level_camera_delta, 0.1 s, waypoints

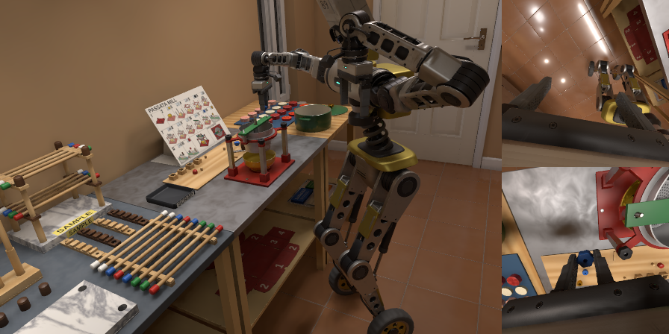R 11 483 1640, 0 100 0, -41 0 -91, 27. L 248 319 1008, 0 100 0, -21 0 98, 110. Base. Camera 709, -4 43 90, 100 10 0

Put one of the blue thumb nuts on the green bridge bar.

R507448427499447499473 L500500500 B500500500
